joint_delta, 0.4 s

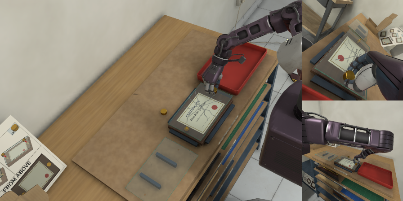R joints 87 65 -117 91 -49 46 96, 435 -256 74, 1 0 -100, 9 100 0, 18, tips 13 24 104, 20 55 105, 5 55 104, -8 34 53, -17 33 47. Torso joints 756. Base. Camera 11 494 1089, 47 -43 -77, -79 -59 -15

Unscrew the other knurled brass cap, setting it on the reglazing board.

R493335502319497828081486t500515495i498492498m500493498r500500497l500501497 B500500500
